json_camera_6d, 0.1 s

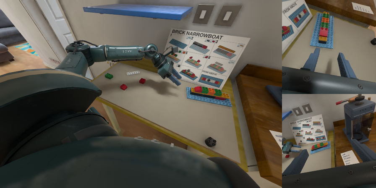R 415 39 11, 32 -38 87, 93 30 -21, 110. L 200 -75 502, 75 61 24, -35 68 -64, 46. Base. Head 41 47. Camera 423, 0 -68 -73
{"right": {"position": [0.415, 0.039, 0.011], "rotation": [0.181, -0.875, -0.448, 0.929, 0.301, -0.213], "gripper": 0.110}, "left": {"position": [0.200, -0.075, 0.502], "rotation": [0.557, -0.400, -0.728, -0.347, 0.684, -0.641], "gripper": 0.046}, "base": [0.000, 0.000, 0.000], "head": [0.719, 0.818]}

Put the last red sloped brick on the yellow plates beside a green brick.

{"right": {"position": [0.415, 0.040, 0.011], "rotation": [0.181, -0.875, -0.448, 0.929, 0.302, -0.214], "gripper": 0.110}, "left": {"position": [0.148, -0.078, 0.507], "rotation": [0.555, -0.381, -0.740, -0.384, 0.671, -0.634], "gripper": 0.046}, "base": [0.000, 0.000, 0.000], "head": [0.716, 0.818]}
